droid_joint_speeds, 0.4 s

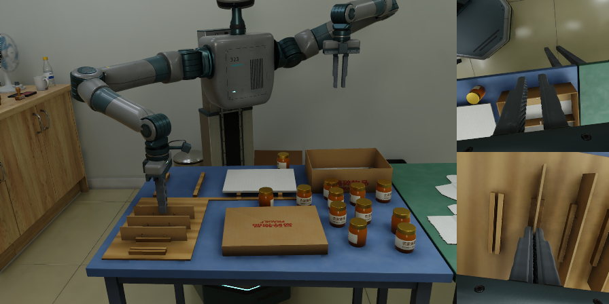R joints 91 73 -108 103 -95 75 -29, 522 -509 37, -1 -2 -100, 86 -50 1, 2. L joints 135 57 -113 137 -62 85 -135, 384 266 301, -1 0 -100, 49 87 -1, 18. Torso joints 672. Base. Camera 1588 -747 603, -86 38 -35, 42 91 -5

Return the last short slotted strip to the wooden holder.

[0.00, -0.02, 0.00, -0.03, 0.03, 0.02, -0.02, 0.86, 0.00, 0.00, 0.00, 0.00, 0.00, 0.00, 0.00, 0.86, 0.000, 0.000, 0.000, 0.000]
